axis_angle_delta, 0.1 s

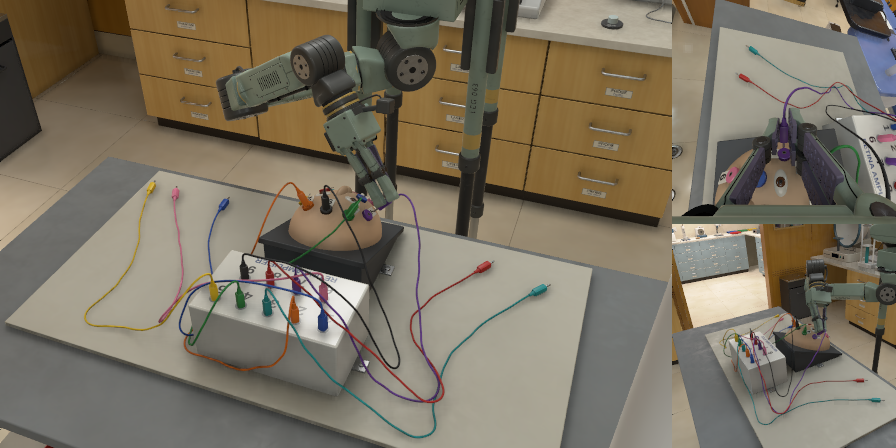R 689 110 172, 29 60 -74, 95 -11 29, 11. Base. Camera 1649 409 896, -73 -30 -62, -37 93 -2

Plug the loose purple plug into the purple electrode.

position: 0.1 -0.3 -0.3; rotation: -0.61 0.70 -0.37 0.3; gripper: 0.0
base: 0.0 0.0 0.0
